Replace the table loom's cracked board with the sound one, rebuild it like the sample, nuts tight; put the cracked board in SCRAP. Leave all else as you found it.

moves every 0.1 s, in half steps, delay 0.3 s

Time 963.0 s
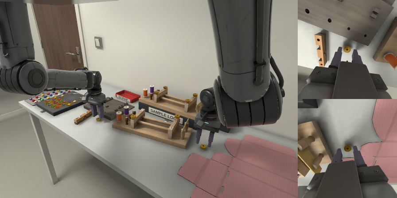C525 R558620395500600500590500456037e541532319 L431620450500600500590500456034e410538367

R500524500 L501524501
R500514500
L500504500
hold
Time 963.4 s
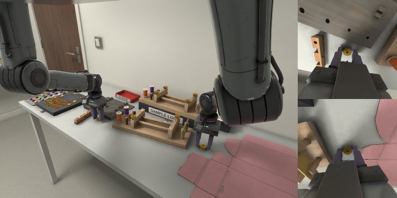C525 R558625395500600500590500456037e541531320 L431624451500600500590500456034e411538368

R500500500500500500463 L500500500501500501465
hold
hold
hold
hold
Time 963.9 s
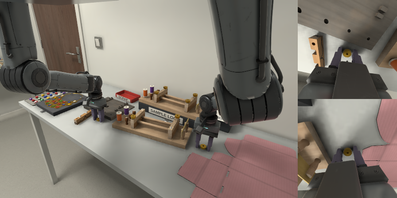C525 R558626395500600500590500456037e542531320 L431626451500600500590500456034e411538369

hold
hold
hold
hold
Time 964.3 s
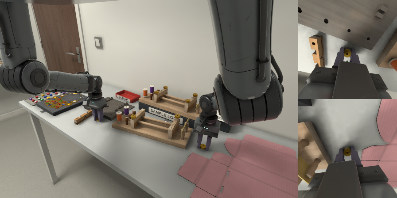C525 R558626395500600500590500456024e542531320 L431626451500600500590500456023e410538369

hold
R500484500500498500500 L500488500
R500466500500490500500 L500476500500496500500
R500458500500458500500 L500464500500476500500
R500456500500424500500 L500454500499452499500
R501454501500408500500e543478506 L500450500500436500500
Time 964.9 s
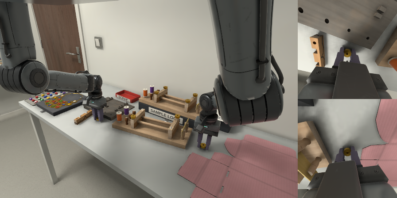C525 R558623395500600500590500457023e542531320 L431624451500600501590500457023e410538368

R501458501500404500500 L500452500500426500500
R500460500499404501500 L500454500500422500500
R500460500499404501500 L501454501500422500500
R499460501500404500500 L504456501499422501500
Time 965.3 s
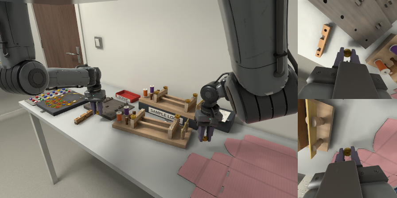C525 R558613395500600500599499513023e547529319 L431614451500600501600500494023e411537366

R496464502500404500500 L514460499497422500500
R486472504500402500500 L540474498500426500500
R473482508499402501500 L566490498500430500500
R461492510499404499500 L580498495500432500500
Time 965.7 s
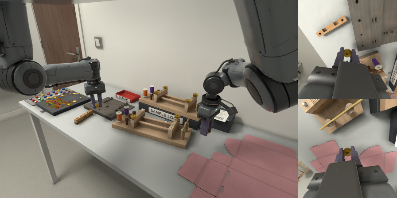C525 R558605395500600500564500577023e556523321 L432604451500600500585500552023e409537366

R451498512500404500500 L585498496500434500500
R448500512500404500500 L583500495500436500500
R450500514500404500500 L585502496499434499500
R450500514501404501500e496496526 L586500494499434499500
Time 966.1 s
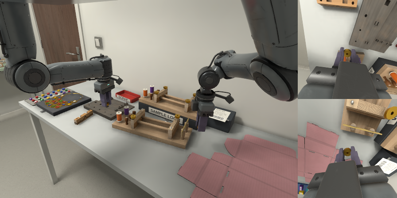C525 R551602397501600500494500600023e561519324 L447601450500600500546500589023e408538374

R447500514500404503500 L586500494500436500500e549496526
R445502513500402500500 L585500496500436500500e549494517
R448500512500404500500 L583500495500436500500e556490513
R451500512500406500500 L580500495501438499500e561488510
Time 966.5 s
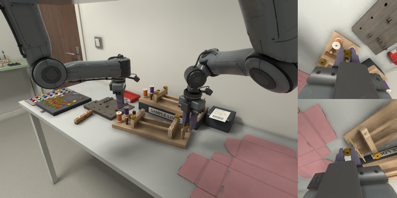C525 R540602399500600500428500570023e561518330 L466602448500600500498500600023e418538384

R455500511500410500500 L572500495501444499500e560486506
R462500509500432500500 L554500497500458500500e543488504
R476500505500456500500 L533500500500474500500e523492505
R489500503499478501500 L514500499
